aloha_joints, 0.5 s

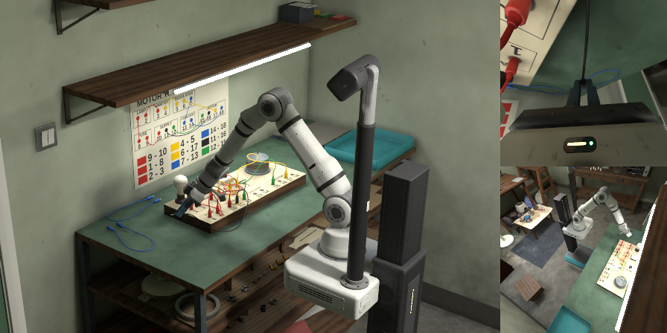R joints -5 37 109 -95 -23 -115, 668 134 89, 46 42 -78, -66 75 2, 11. Torso joints 522. Base. Camera -1007 1899 1337, 56 -73 -40, -79 -61 1
[-0.080, 0.641, 1.909, -1.651, -0.393, -2.008, 0.10, 0.522, 0.000, 0.000, 0.000]

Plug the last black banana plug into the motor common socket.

[0.017, 0.465, 1.938, -1.908, -0.419, -1.396, 0.00, 0.522, 0.000, 0.000, 0.000]
